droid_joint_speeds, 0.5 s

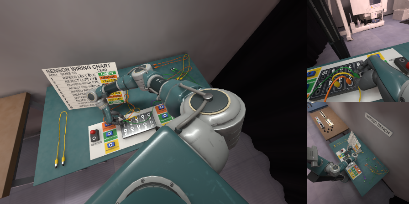R joints 58 15 -93 61 110 -99 -64, 361 -35 79, -54 -49 -69, -62 78 -7, 2, tips 15 36 124, 16 60 125, 7 45 63, -10 43 56, -22 42 51. Torso joints 881. Base. Head -44 64. Camera 99 -46 721, 31 -31 -90, -70 -72 0

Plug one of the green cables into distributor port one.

[0.01, -0.05, 0.01, -0.08, 0.00, -0.02, -0.03, 1.00, 0.004, 0.013, -0.007, 0.004, -0.012, -0.008, 0.000, 0.000, 0.000, 0.000, 0.000, 0.000, 0.000, 0.000, 0.000, 0.000, 0.000, 0.000, 0.000, 0.00, 0.00]
